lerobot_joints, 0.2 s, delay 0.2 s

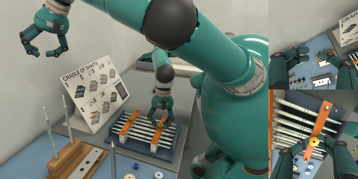R joints 107 5 -79 95 84 -87 -91, 284 170 84, 1 0 -100, -92 -38 -1, 20, tips 0 -19 145, 12 18 146, -12 19 146. L joints 138 84 -101 79 -82 78 -99, 615 410 411, 51 10 -86, -43 -83 -35, 19, tips 0 18 129, 12 -17 131, -12 -17 130. Torso joints 439. Base. Camera 153 796 554, 34 -83 -43, -93 -38 1
{"right_j1.pos": 107.5, "right_j2.pos": 5.5, "right_j3.pos": -78.5, "right_j4.pos": 94.9, "right_j5.pos": 84.3, "right_j6.pos": -86.6, "right_j7.pos": -90.8, "right_grip.pos": 16, "right_thumb_x.pos": 0.0, "right_thumb_y.pos": -18.6, "right_thumb_z.pos": 145.3, "right_index_x.pos": 11.5, "right_index_y.pos": 17.6, "right_index_z.pos": 145.9, "right_middle_x.pos": -11.5, "right_middle_y.pos": 19.0, "right_middle_z.pos": 146.4, "left_j1.pos": 138.3, "left_j2.pos": 83.9, "left_j3.pos": -100.7, "left_j4.pos": 78.7, "left_j5.pos": -82.2, "left_j6.pos": 77.8, "left_j7.pos": -99.4, "left_grip.pos": 15, "left_thumb_x.pos": 0.0, "left_thumb_y.pos": 18.4, "left_thumb_z.pos": 129.4, "left_index_x.pos": 11.5, "left_index_y.pos": -17.5, "left_index_z.pos": 130.6, "left_middle_x.pos": -11.5, "left_middle_y.pos": -16.9, "left_middle_z.pos": 130.5, "t1.pos": 439.3, "forward.pos": 0.0, "left.pos": 0.0, "turn_left.pos": 0.0}

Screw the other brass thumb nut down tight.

{"right_j1.pos": 106.0, "right_j2.pos": 4.9, "right_j3.pos": -77.1, "right_j4.pos": 94.9, "right_j5.pos": 82.7, "right_j6.pos": -88.6, "right_j7.pos": -36.6, "right_grip.pos": 4, "right_thumb_x.pos": 0.0, "right_thumb_y.pos": 5.4, "right_thumb_z.pos": 134.3, "right_index_x.pos": 11.5, "right_index_y.pos": 1.6, "right_index_z.pos": 139.9, "right_middle_x.pos": -11.5, "right_middle_y.pos": -0.1, "right_middle_z.pos": 139.4, "left_j1.pos": 138.4, "left_j2.pos": 84.0, "left_j3.pos": -100.6, "left_j4.pos": 78.6, "left_j5.pos": -82.2, "left_j6.pos": 77.8, "left_j7.pos": -99.5, "left_grip.pos": 15, "left_thumb_x.pos": 0.0, "left_thumb_y.pos": 18.6, "left_thumb_z.pos": 129.5, "left_index_x.pos": 11.5, "left_index_y.pos": -17.6, "left_index_z.pos": 130.5, "left_middle_x.pos": -11.5, "left_middle_y.pos": -17.1, "left_middle_z.pos": 130.5, "t1.pos": 438.8, "forward.pos": 0.0, "left.pos": -0.1, "turn_left.pos": 0.0}
